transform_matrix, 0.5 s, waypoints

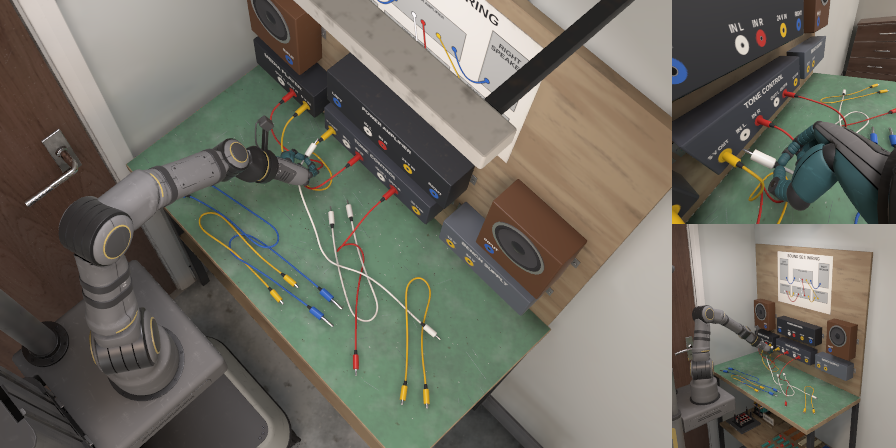R 550 80 136, 66 34 -67, 18 -94 -29, 0, tips 14 29 91, 16 41 92, 5 38 52. Base. Camera 86 -510 1593, 26 28 -92, 73 -68 0
matrix: 0.728 0.185 0.660 0.550 -0.070 -0.938 0.339 0.080 0.682 -0.293 -0.670 0.136; gripper: 0.000; thumb: 0.014 0.029 0.091; index: 0.016 0.041 0.092; middle: 0.005 0.038 0.052
base: 0.000 0.000 0.000

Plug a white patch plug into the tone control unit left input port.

matrix: 0.773 -0.064 0.631 0.562 -0.303 -0.911 0.279 0.058 0.557 -0.407 -0.724 0.118; thumb: 0.016 0.039 0.086; index: 0.018 0.032 0.085; middle: 0.005 0.039 0.052
